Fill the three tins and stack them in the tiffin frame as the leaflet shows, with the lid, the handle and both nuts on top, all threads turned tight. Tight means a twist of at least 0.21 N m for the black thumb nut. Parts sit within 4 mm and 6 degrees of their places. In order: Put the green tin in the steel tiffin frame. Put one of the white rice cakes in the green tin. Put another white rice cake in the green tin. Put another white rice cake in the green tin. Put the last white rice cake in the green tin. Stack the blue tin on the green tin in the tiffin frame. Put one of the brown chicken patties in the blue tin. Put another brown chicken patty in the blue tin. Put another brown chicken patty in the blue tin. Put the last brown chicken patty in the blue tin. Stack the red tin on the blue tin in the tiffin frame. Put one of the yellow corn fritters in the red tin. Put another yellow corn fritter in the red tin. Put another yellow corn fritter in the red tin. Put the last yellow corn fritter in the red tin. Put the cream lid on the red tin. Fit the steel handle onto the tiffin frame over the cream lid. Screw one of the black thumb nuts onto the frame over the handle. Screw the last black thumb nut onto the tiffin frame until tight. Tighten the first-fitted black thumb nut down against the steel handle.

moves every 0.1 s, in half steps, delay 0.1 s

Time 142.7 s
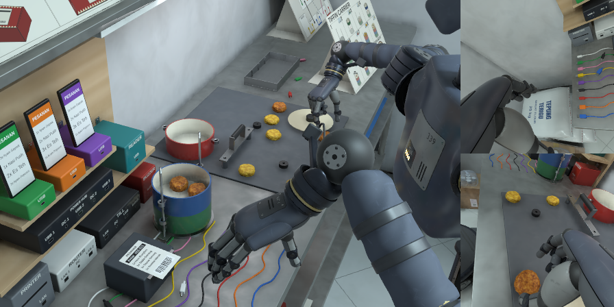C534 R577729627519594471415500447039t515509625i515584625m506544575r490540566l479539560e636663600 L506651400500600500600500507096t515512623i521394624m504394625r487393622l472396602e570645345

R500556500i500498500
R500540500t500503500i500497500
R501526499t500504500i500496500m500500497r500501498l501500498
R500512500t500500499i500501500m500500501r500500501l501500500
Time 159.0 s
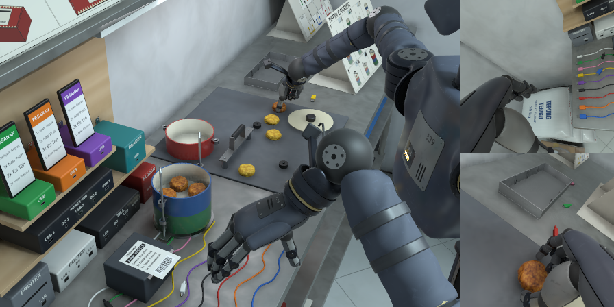C534 R545738675475597506523500597034t515513624i515581626m506544574r490541566l479539559e603641614 L506651401500600500600500507096t515512623i521394624m504394625r487393622l472396602e569646345

hold
hold
Rt500504500i500496500
Rt500505500i500495500
Ri500495500
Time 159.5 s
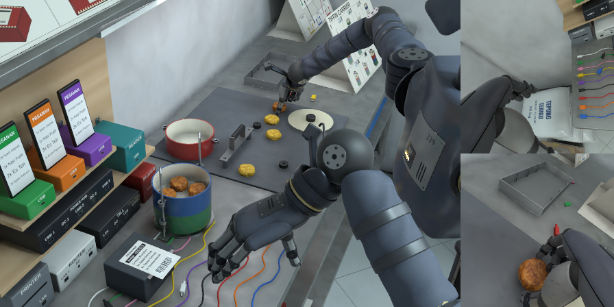C534 R545739675475597506523500597033t515513624i515580626m506543575r490541566l479539559e603641614 L506651401500600500600500507096t515512623i521394624m504394625r487393622l472396602e569646345

Rt500504500i500494500
Rt500501500i500497500
Rt501504500i501496499m500500497r500500498l500501498
Rr500500497
R500500500t501506499i501495499m500500497l500500497
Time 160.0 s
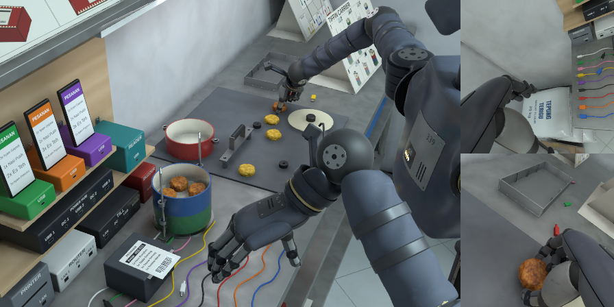C534 R545739675475597506523500597030t515515624i515576625m506544573r490541565l479539558e603641614 L506651401500600500600500507096t515512623i521394624m504394625r487393622l472396602e569646345

Rm500500497r500500497l500500498
Rm500500497
Rt500504500l500501499
R500498500
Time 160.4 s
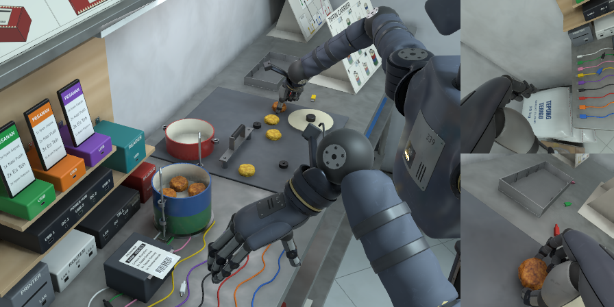C534 R545739675475597506523500597029t515516624i515576625m506544569r490541561l478540556e603641614 L506651401500600500600500507096t515512623i521394624m504394625r487393622l472396602e569646345

R500492500
R500486500
R500476500
R500470500
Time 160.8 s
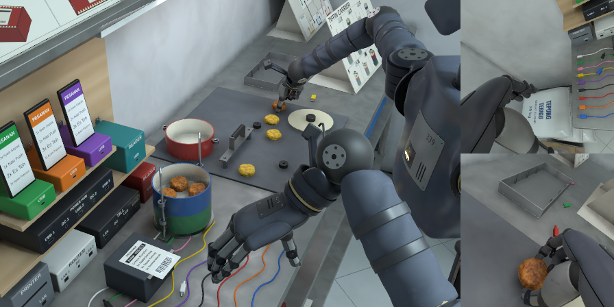C534 R545737675475597506523500597029t515516624i515576625m506544569r490541561l478540555e605640613 L506651401500600500600500507096t515512623i521394624m504394625r487393622l472396602e569646345

R501466499
R501466499
R500472500
R500480500
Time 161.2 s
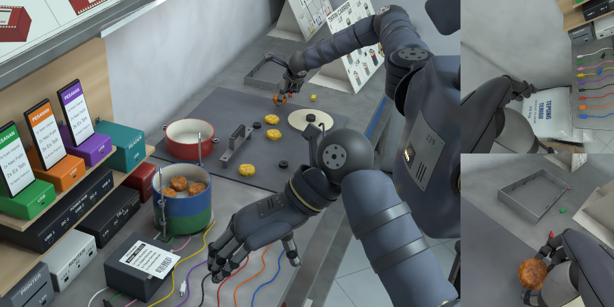C534 R545729675475597506524500597029t515516624i515576625m506544569r490541561l478540555e610639613 L506651401500600500600500507096t515512623i521394624m504394625r487393622l472396602e569646345

R500488500
hold
hold
hold
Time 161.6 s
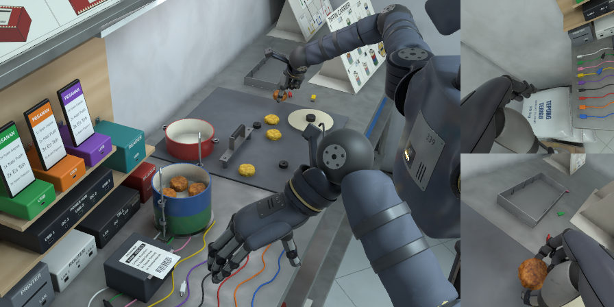C534 R545727675475597506523500597029t515516624i515576625m506544569r490541561l478540555e611639613 L506651401500600500600500507096t515512623i521394624m504394625r487393622l472396602e569646345

R499488499
R496472496500498500500
R483454486500490500500
R468442470500484500500
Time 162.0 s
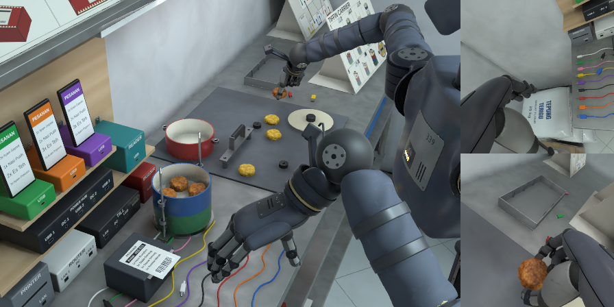C534 R543722673475597505520500598029t515516624i515576625m506544569r490541561l478540555e614638612 L506651401500600500600500507096t515512623i521394624m504394625r487393622l472396602e569646345

R451444453500476500500
R438450443500470500500
R434454436500468500500
R434456433500466500500
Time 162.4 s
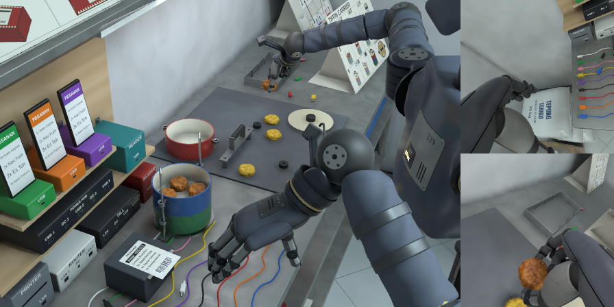C534 R531710661474597500500500600029t515516624i515576625m506544569r490541561l478540555e616637612 L506651401500600500600500507096t515512623i521394624m504394625r487393622l472396602e569646345

R435456432500466500500
R438458429500466500500
R441460426499466501500
R441462423499466501500
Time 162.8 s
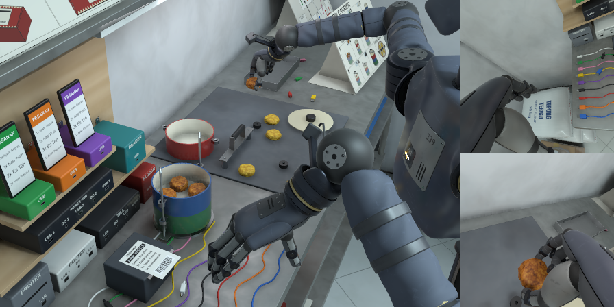C534 R517701646475597493474500597029t515516624i515576625m506544569r490541561l478540555e614636612 L506651401500600500600500507096t515512623i521394624m504394625r487393622l472396602e569646345

R442464422500466500500
R444466421500464500500e480510506
R448466419499464501500
R448468416499464501500
